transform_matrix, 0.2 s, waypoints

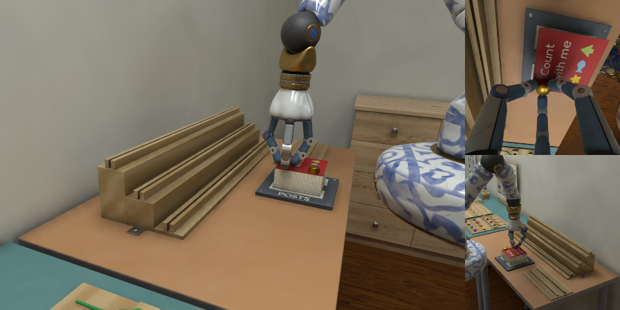R 406 40 78, 1 0 -100, -94 35 -1, 22, tips 0 -18 146, 16 9 147, -17 9 146. Base. Camera 277 701 301, 34 -89 -31, -93 -37 5
matrix: -0.345 -0.938 0.012 0.406 -0.938 0.346 -0.001 0.040 -0.004 -0.011 -1.000 0.078; gripper: 0.022; thumb: 0.000 -0.018 0.146; index: 0.016 0.009 0.147; middle: -0.017 0.009 0.146
base: 0.000 0.000 0.000

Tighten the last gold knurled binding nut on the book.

matrix: -0.768 -0.641 0.014 0.406 -0.641 0.768 -0.005 0.040 -0.007 -0.013 -1.000 0.077; gripper: 0.005; thumb: 0.000 -0.017 0.145; index: 0.012 0.007 0.145; middle: -0.013 0.008 0.144
